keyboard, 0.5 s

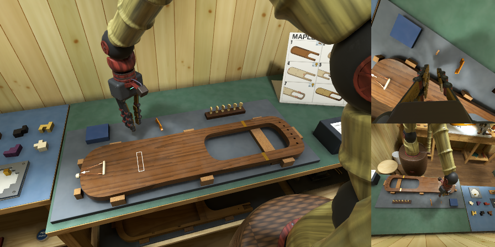R -177 520 566, -1 100 -1, 65 1 76, 22. Camera 622, 0 68 73, 100 0 0

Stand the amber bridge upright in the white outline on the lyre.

> d62 f11 w59 e19
